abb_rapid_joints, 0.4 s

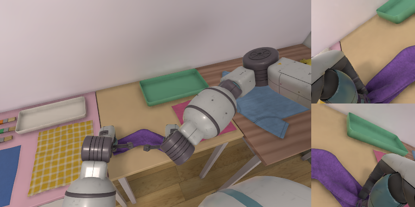R joints 98 8 -109 119 42 -110 142, 471 128 28, 0 1 -100, 89 -46 -1, 0, tips 22 46 152, 25 69 154, 9 55 79. L joints 13 41 5 127 33 -75 19, 548 371 29, 0 0 -100, -100 4 0, 0, tips 22 -48 154, 25 -67 156, 8 -55 80. Torso joints 464. Base. Camera 156 299 751, 60 -20 -77, -33 -95 -1
T_ROB_R: MoveAbsJ [97.8,7.7,-108.7,118.9,42.5,-110.0,141.6], vmax, fine, tool0;
T_ROB_R: g_MoveTo 0.0;
T_ROB_R: Set_thumb [22.2,46.4,151.8];
T_ROB_R: Set_index [24.7,68.5,153.6];
T_ROB_R: Set_middle [8.8,55.5,79.3];
T_ROB_L: MoveAbsJ [13.3,40.8,5.2,127.1,32.5,-74.7,18.5], vmax, fine, tool0;
T_ROB_L: g_MoveTo 0.0;
T_ROB_L: Set_thumb [21.6,-47.8,154.2];
T_ROB_L: Set_index [24.6,-66.8,155.6];
T_ROB_L: Set_middle [8.5,-55.4,79.9];
Set_torso [463.9];
Set_base [0.0,0.0,0.0];

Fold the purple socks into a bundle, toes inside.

T_ROB_R: g_MoveTo 19.4;
T_ROB_R: Set_thumb [21.2,30.4,152.8];
T_ROB_R: Set_index [22.7,85.5,154.6];
T_ROB_R: Set_middle [8.8,54.5,91.3];
T_ROB_L: g_MoveTo 22.0;
T_ROB_L: Set_thumb [21.8,-29.2,153.3];
T_ROB_L: Set_index [22.6,-87.4,154.9];
T_ROB_L: Set_middle [8.5,-52.9,91.6];
Set_base [0.1,0.1,0.0];
